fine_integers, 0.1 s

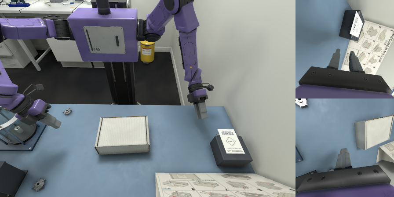R 554 -149 152, -2 42 -91, -5 90 42, 0. L 479 482 105, 81 18 -56, 55 8 83, 30. Base. Camera 876 211 655, -68 2 -73, 1 100 2
55444,-14934,15203,915,-30547,-6768,0,47889,48214,10512,15090,18066,9928,3034,0,0,0

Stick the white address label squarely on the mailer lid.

55444,-14893,15198,917,-30543,-6758,0,47485,55878,9790,14595,18512,12717,3034,-1,-1,0
